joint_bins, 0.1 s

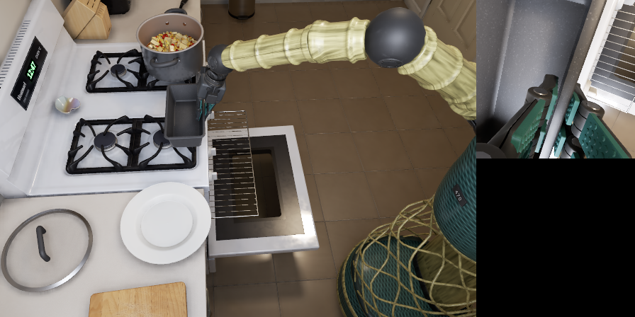R joints 128 -10 -33 85 55 -44 40, 910 -393 729, 32 0 -95, -95 0 -32, 9. Torso joints 638. Camera 866 452 1628, -6 -58 -81, -100 7 2

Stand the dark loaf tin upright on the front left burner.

120 128 125 114 126 123 137 0 129
